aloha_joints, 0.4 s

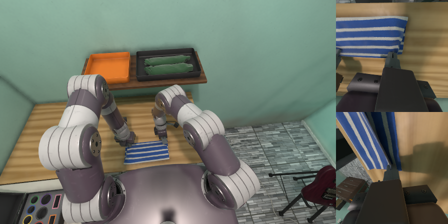R joints -26 67 22 71 6 42 -70, 368 -21 784, -37 -10 -92, 93 0 -37, 2. L joints -1 34 45 101 43 1 127, 350 183 838, 0 -1 -100, 18 98 -1, 1. Torso joints 779. Base. Head -6 56. Camera 14 -6 1643, 55 -6 -83, -10 -100 0
[-0.014, 0.586, 0.787, 1.756, 0.756, 0.014, 2.218, 0.01, -0.452, 1.164, 0.391, 1.231, 0.111, 0.741, -1.229, 0.02, 0.779, 0.000, 0.000, 0.000, -0.099, 0.980]

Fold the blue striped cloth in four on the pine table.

[-0.022, 0.599, 0.732, 1.815, 0.764, 0.001, 2.228, 0.00, -0.452, 1.165, 0.391, 1.231, 0.107, 0.741, -1.227, 0.04, 0.779, 0.000, 0.000, 0.000, -0.097, 0.979]
